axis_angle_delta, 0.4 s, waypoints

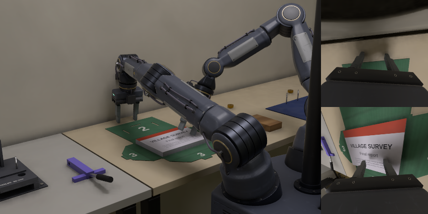R 399 78 46, 1 50 -87, 0 -87 -50, 52. L 713 116 14, 13 0 -99, -20 -98 -2, 60. Base. Camera -638 997 551, 76 -59 -29, -62 -79 -2

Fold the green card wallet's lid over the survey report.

right position: 0.0 0.0 -0.7; rotation: -0.01 1.00 0.00 0.5; gripper: 5.3
left position: -0.7 0.0 -0.2; rotation: 0.15 0.72 -0.68 0.3; gripper: 6.0
